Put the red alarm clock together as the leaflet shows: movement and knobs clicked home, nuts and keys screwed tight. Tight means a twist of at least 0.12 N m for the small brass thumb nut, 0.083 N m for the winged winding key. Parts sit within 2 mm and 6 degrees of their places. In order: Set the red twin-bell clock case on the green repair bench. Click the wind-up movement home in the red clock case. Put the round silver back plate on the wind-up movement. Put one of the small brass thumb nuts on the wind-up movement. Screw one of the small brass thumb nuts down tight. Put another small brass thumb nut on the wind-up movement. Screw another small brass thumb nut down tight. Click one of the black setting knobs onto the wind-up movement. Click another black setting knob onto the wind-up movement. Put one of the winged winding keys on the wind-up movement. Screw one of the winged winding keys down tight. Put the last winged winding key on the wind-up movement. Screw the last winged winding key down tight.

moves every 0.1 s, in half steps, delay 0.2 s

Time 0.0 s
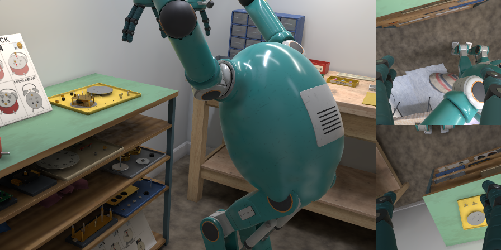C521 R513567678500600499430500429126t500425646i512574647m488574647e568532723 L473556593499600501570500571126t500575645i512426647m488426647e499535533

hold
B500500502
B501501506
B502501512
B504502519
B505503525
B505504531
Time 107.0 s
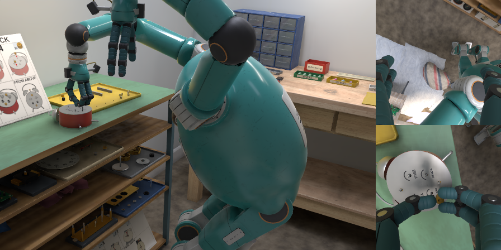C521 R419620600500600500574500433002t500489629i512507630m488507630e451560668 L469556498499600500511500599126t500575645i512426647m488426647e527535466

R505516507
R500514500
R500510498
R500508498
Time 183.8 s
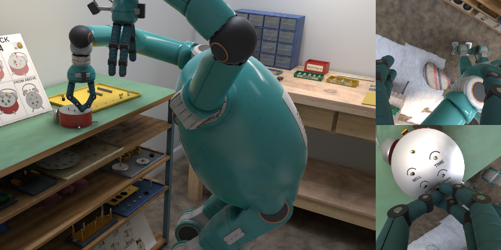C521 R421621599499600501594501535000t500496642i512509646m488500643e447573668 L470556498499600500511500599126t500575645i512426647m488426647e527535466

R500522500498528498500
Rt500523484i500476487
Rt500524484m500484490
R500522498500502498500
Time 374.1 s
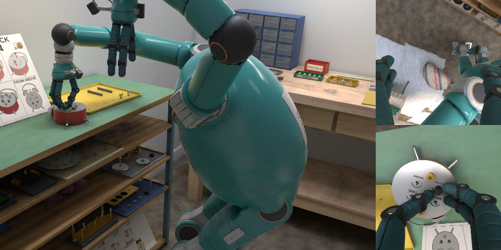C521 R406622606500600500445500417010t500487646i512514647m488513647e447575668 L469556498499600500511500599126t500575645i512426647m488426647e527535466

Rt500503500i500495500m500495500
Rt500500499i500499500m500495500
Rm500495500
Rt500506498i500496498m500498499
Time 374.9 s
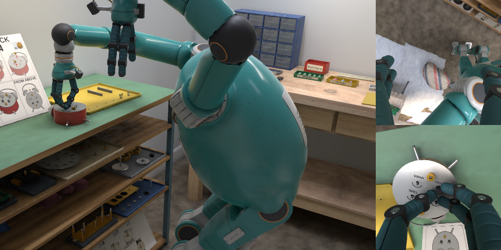C521 R406622606500600500445500417000t500490645i512512647m488503644e447575668 L470556498499600500511500599126t500575645i512426647m488426647e527535466

R498498500i500487495
R500494500t500511495
R500492498
R500490498
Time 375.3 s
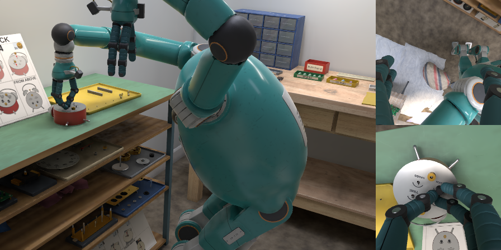C521 R406621606500600500445500417000t500491645i512512647m488501644e447575668 L469556498499600500511500599126t500575645i512426647m488426647e527535466

hold
R500496500
hold
hold
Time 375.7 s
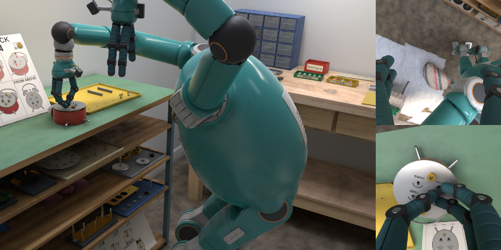C521 R406620606500600500445500417000t500491645i512512647m488501644e447575667 L469556498499600500511500599126t500575645i512426647m488426647e527535466

R500502500
R500506500
R500508500
R500506500i500486494
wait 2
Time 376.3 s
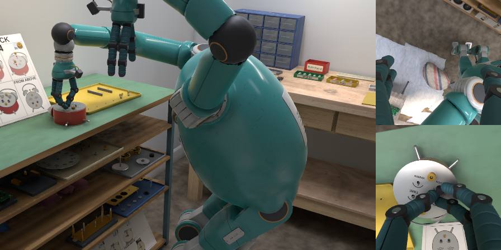C521 R406622606500600500445500417000t500491645i512512647m488501644e447575667 L470556498499600500511500599126t500575645i512426647m488426647e527535466

Rt500506498i500493498m500499500
Rt500501500i500500501m500499500
Rt500498500i500502500m500502500
Rt500497500i500503500m500503500
Rt500496500i500504500m500505500
Rt500494500i500506500m500510501
Rt500494500i500507500m500511502
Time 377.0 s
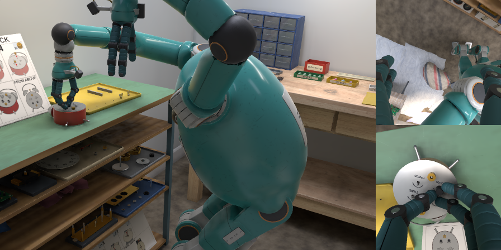C521 R406622606500600500445500417003t500488645i512514647m488503644e447575667 L469556498499600500511500599126t500575645i512426647m488426647e527535466

Rt500494500m500510502
Rt500495500i500505500
Rm500504501
hold
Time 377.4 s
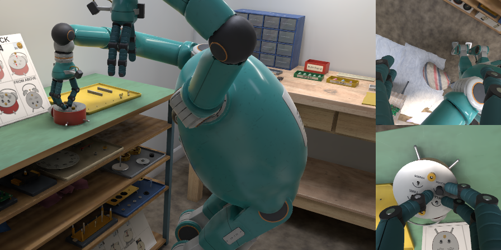C521 R406622606500600500445500417017t500482645i512519646m488514646e447575667 L469556498499600500511500599126t500575645i512426647m488426647e527535466

Rt500501500i500499500m500500501
Rt500509497i500493498m500494498
Rt500517493i500487495m500488495
Rt500521491i500484494m500485494
R500490502t500509497i500492498m500493498
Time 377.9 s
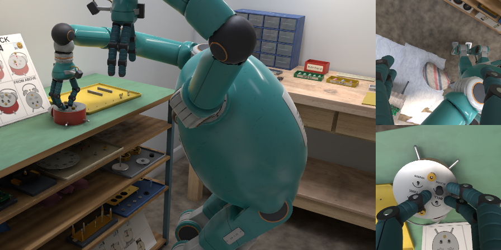C521 R406622606500600500445500417008t500488643i512515645m488511645e447576667 L469556498499600500511500599126t500575645i512426647m488426647e527535466

R499470506t500490505i500503503m500510504
R495460526t500487506i500503503
R488468563500502500500t500487505
R482482592t500496501i500502501
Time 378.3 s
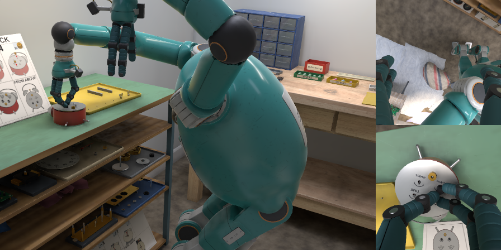C521 R405617609500600500445500417009t500486645i512514646m488511645e447573669 L469556498499600500511500599126t500575645i512426647m488426647e527535466

R478494608e528494562
R477498614t500502499i500500499e532496563
R477500616500502500500e531498556
R477500614
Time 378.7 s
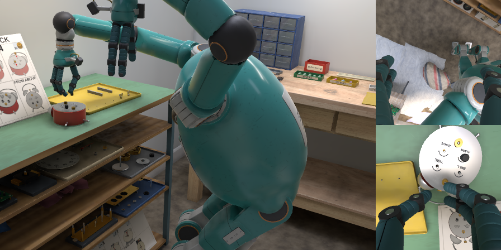C521 R402615628500600500444500417017t500482646i512516647m488516646e453572681 L469556498499600500511500599126t500575645i512426647m488426647e527535466

R477500614502502500500
R479500614
R479500614
R477502614500502500500
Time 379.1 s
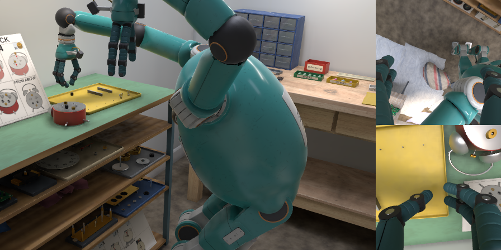C521 R397615652500600500443500418016t500483646i512516646m488516646e460573691 L469556498499600500511500599126t500575645i512426647m488426647e527535466

R477506612
R481518598e510502515
R487542569e510510513
R491556537
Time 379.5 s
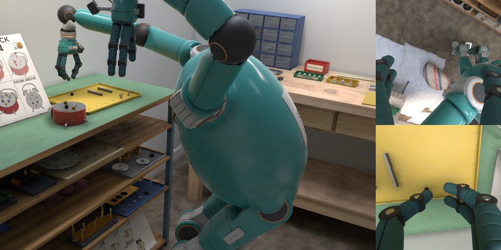C521 R392616679500600500442500419016t500483646i512516646m488516646e463574695 L469556498499600500511500599126t500575645i512426647m488426647e527535466

R496550516
R497532504
hold
R500504498
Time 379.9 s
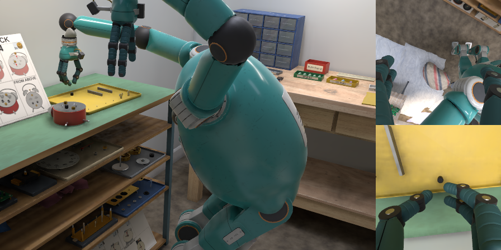C521 R390626684500600500442500418016t500483646i512516646m488516646e463577696 L469556498499600500511500599126t500575645i512426647m488426647e527535466

R500500500500502500500
R500500500
hold
R503502496
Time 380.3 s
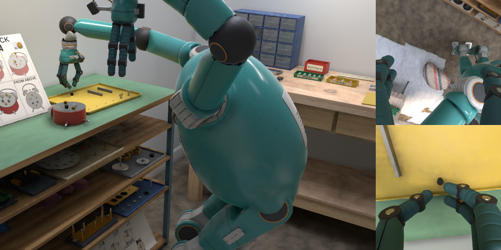C521 R390627684500600500441500419016t500483646i512516646m488516646e463578696 L469556498499600500511500599126t500575645i512426647m488426647e527535466

R509510491
R513516492
R509520495
R502520498
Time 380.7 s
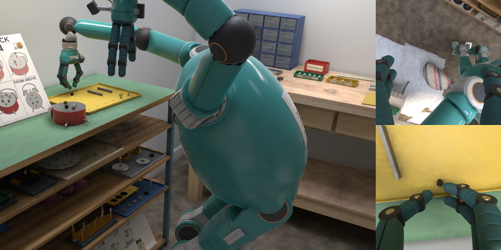C521 R392628683500600500441500419016t500483646i512516646m488516646e465579698 L469556498499600500511500599126t500575645i512426647m488426647e527535466

R500520500
R500518500
R498514498
R498508498
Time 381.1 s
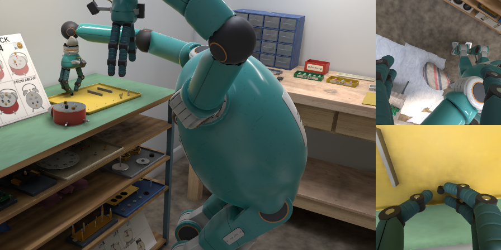C521 R393633683500600500441500419016t500483646i512516646m488516646e465580699 L469556498499600500511500599126t500575645i512426647m488426647e527535466

R500504500
hold
hold
hold
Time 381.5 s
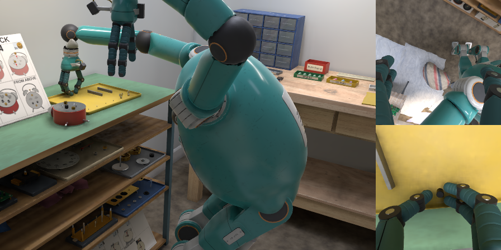C521 R392634683500600500441500419016t500483646i512516646m488516646e465581699 L469556498499600500511500599126t500575645i512426647m488426647e527535466

Rt500505500i500496500m500496500
hold
Rt500505500i500496500m500495500
Rt500505500i500495500m500495500
Rt500505500m500495500
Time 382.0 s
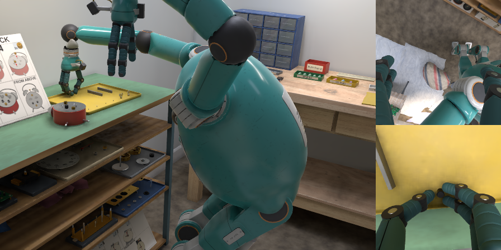C521 R392634683500600500441500419007t500488646i512512646m488512646e465581699 L469556498499600500511500599126t500575645i512426647m488426647e527535466

Rt500505500i500496500m500495500
Rt500500499i500499500m500495500
Rt500502499m500499499
Rt500505498i500497499m500497499
